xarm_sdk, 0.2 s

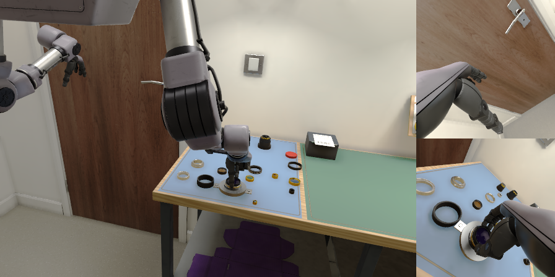R 234 -369 38, 0 -4 -100, 100 7 0, 42, tips 15 17 124, 23 74 126, 5 74 126, -12 43 56, -28 40 51. L 419 353 271, 17 30 -94, -98 -2 -18, 96, tips 15 12 123, 26 -105 124, 5 -106 125, -16 -106 122, -40 -102 103. Base. Camera -592 -474 544, 89 21 -40, 25 -97 5
right.set_servo_cartesian([234.0, -369.1, 37.9, -180.0, 2.5, 94.1])
right.set_gripper_position(375)
right.move_thumb(15.5, 16.6, 124.2)
right.move_index(22.9, 73.5, 125.6)
right.move_middle(5.0, 74.4, 125.5)
right.move_ring(-11.8, 43.1, 55.7)
right.move_little(-27.8, 40.4, 51.2)
left.set_servo_cartesian([419.1, 353.4, 270.7, -169.1, 16.9, -85.7])
left.set_gripper_position(850)
left.move_thumb(15.0, 12.0, 123.1)
left.move_index(25.9, -105.4, 124.4)
left.move_middle(5.0, -106.2, 125.3)
left.move_ring(-16.1, -106.3, 121.7)
left.move_little(-39.7, -102.0, 103.2)
base.move(0.0, 0.0, 0.0)

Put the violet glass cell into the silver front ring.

right.set_servo_cartesian([234.2, -369.1, 38.0, -180.0, 2.5, 93.9])
right.set_gripper_position(247)
right.move_thumb(15.5, 22.1, 123.7)
right.move_index(22.9, 71.0, 125.1)
right.move_middle(5.0, 70.8, 124.5)
right.move_ring(-11.7, 43.2, 55.8)
right.move_little(-27.6, 40.6, 51.2)
base.move(0.0, 0.1, 0.0)
